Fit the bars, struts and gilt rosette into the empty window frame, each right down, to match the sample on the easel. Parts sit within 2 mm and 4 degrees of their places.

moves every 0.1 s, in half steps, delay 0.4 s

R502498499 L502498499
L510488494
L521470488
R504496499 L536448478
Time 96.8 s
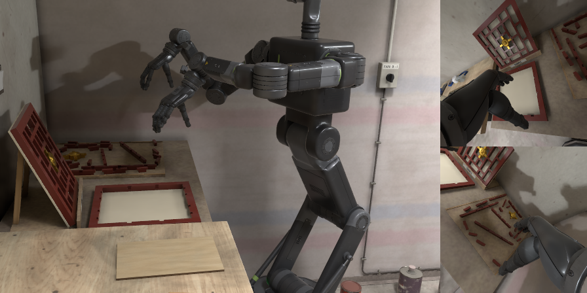C518 R439596742500600500414500449096t515488623i521606624m504606625r487607622l472604602e501607780 L464609637500600500586500551096t515512623i521394624m504394625r487393622l472396602e539562589

L550432469
L567424458
L579422451e557460441
L589430445e565464439
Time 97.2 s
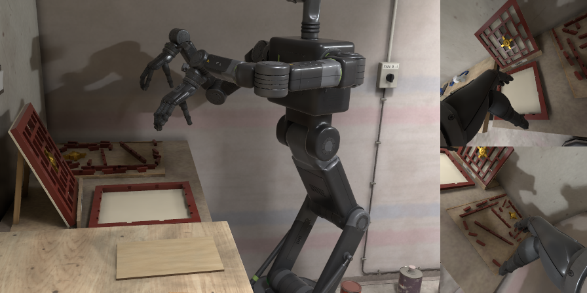C518 R439596742500600500414500449096t515488623i521606624m504606625r487607622l472604602e501607780 L466606635500600500586500551096t515512623i521394624m504394625r487393622l472396602e539561588

L594440440e574470439
L601454437e584482438
L604464434e595488438
L608476433e604496440
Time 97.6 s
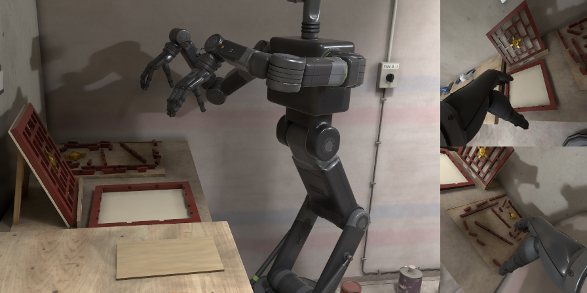C518 R439596742500600500414500449096t515488623i521606624m504606625r487607622l472604602e501607780 L478592627499600500586500551096t515512623i521394624m504394625r487393622l472396602e548555579

L609484431
L609492431
L609496431
L608496433
